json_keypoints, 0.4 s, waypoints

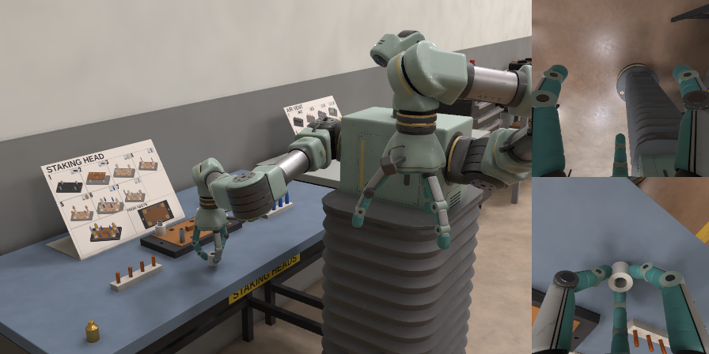R 284 -432 38, 0 0 -100, 100 6 0, 25, tips 0 -21 146, 18 10 145, -18 10 146. L 486 231 365, 0 0 -100, 51 -86 0, 142, tips 0 82 147, 71 -41 147, -71 -41 147. Base. Camera 1261 570 698, -74 -61 -30, -63 78 -2
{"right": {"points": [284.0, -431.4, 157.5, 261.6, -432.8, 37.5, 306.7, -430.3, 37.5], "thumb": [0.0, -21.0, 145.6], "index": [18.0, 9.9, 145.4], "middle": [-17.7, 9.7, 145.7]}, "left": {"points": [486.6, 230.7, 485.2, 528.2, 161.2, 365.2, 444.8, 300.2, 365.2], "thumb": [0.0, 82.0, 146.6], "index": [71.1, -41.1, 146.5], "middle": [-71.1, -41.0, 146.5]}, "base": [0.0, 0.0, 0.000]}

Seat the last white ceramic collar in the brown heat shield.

{"right": {"points": [259.2, -574.2, 233.4, 243.4, -575.7, 113.5, 273.8, -573.7, 113.3], "thumb": [0.0, -11.3, 141.6], "index": [5.0, 2.8, 139.4], "middle": [-4.2, 2.3, 139.2]}, "left": {"points": [486.2, 229.3, 485.6, 528.0, 159.8, 365.6, 444.6, 298.8, 365.6]}}
